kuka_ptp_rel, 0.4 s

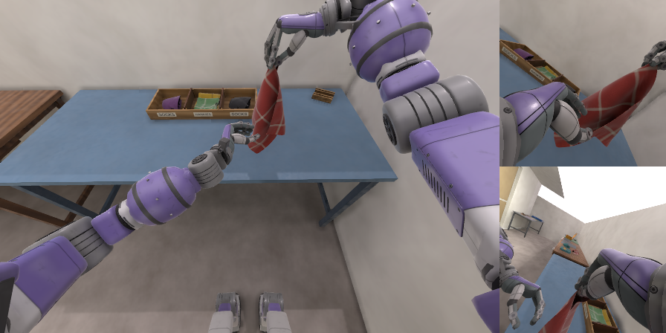R joints 92 18 -34 46 102 -86 -56, 608 -60 401, -4 48 -88, 19 86 47, 0, tips 11 42 124, 22 48 125, 4 51 127, -12 47 122. L joints 44 32 -55 108 -18 -38 141, 539 -12 219, 45 -85 -28, -88 -47 0, 28, tips 16 -26 124, 21 -68 125, 4 -70 125, -13 -72 122. Torso joints 497. Base. Head 0 54. Camera 122 0 600, 59 0 -81, 0 -100 0

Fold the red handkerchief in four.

R: PTP_REL {A1 -0.02, A2 0.02, A3 0.01, A4 0.06, A5 0.00, A6 0.00, A7 0.03}
L: PTP_REL {A1 0.36, A2 -5.93, A3 -0.10, A4 -5.08, A5 -2.40, A6 0.19, A7 -0.76}
L: GRIP(31.8)
L: SET_thumb({thumb_x -0.5, thumb_y 3.3, thumb_z 0.6})
L: SET_index({index_x 0.0, index_y -2.3, index_z 0.7})
